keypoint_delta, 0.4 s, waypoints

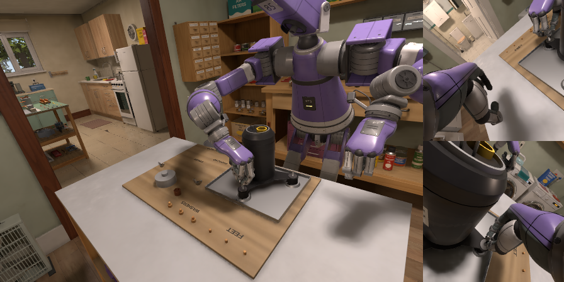R 46 372 542, 0 100 0, 74 0 -68, 7, tips 14 33 125, 23 55 125, 6 56 125, -10 43 56. L 307 324 436, 0 100 0, 78 0 63, 18, tips 17 -24 106, 17 -70 107, 6 -44 74, -10 -41 66. Base. Camera 454, -5 40 92, 99 13 0

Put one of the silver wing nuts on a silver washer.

R500510500505500495494500505t501511497i499495498m500495498r500500500 L500500500497500498504500503t500500500i500501500m500500500r500500500
